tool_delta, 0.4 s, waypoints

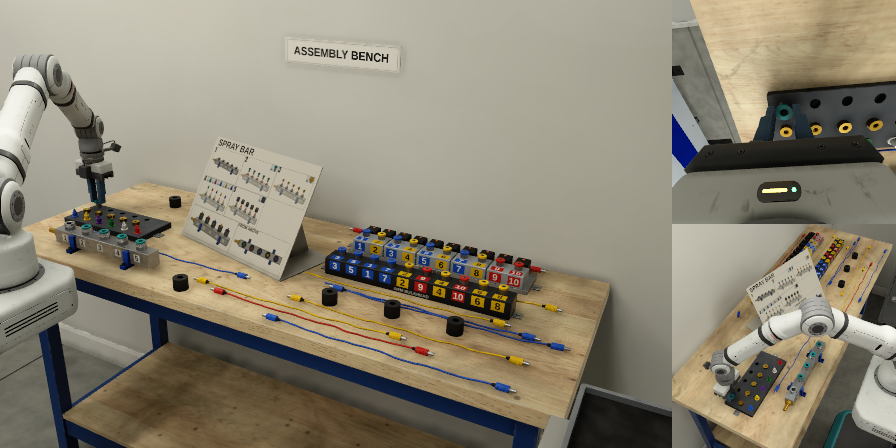R -725 694 1899, 0 100 -1, 88 0 -48, 24. Base. Camera 741, 1 38 93, 100 -1 0

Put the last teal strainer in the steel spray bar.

R468520471500500500494 B500500500
